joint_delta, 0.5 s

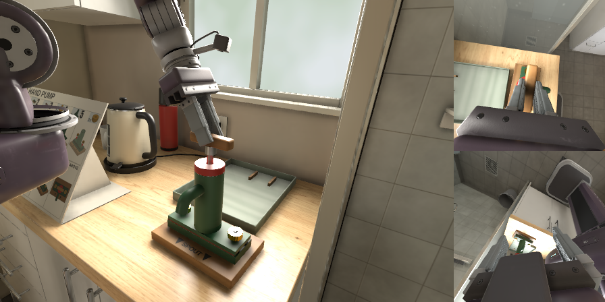R joints 4 -8 23 117 33 53 28, 341 -113 324, 3 43 -90, -80 -53 -28, 94. L joints 68 -11 36 129 -117 -32 -127, 254 388 246, 50 -2 -86, -5 -100 0, 21. Torso joints 867. Base. Camera 493 44 375, -47 81 -35, 85 52 6

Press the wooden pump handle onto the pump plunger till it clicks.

R497494511492498502506500 L496524500503537515459480 B500500500
